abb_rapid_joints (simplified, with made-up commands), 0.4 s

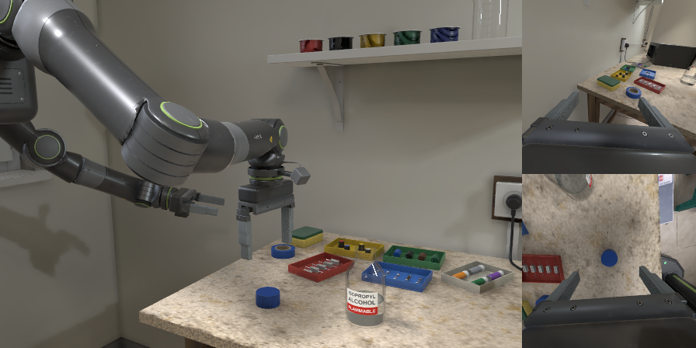R joints -8 56 103 55 -89 -73, 354 -499 842, 0 0 -100, -99 15 0, 110. L joints 39 -16 26 96 -40 61, 626 -165 824, 47 -87 -18, -88 -47 0, 110. Torso joints 764. Camera -387 -962 1122, 83 53 -16, 54 -84 -2
T_ROB_R: MoveAbsJ [-8.0,55.5,102.7,54.8,-89.1,-73.0], v10, fine, tool0;
T_ROB_R: g_MoveTo 109.8;
T_ROB_L: MoveAbsJ [38.8,-15.7,25.6,96.0,-39.9,60.9], v10, fine, tool0;
T_ROB_L: g_MoveTo 110.0;
Set_torso [764.4];

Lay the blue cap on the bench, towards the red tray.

Stop;
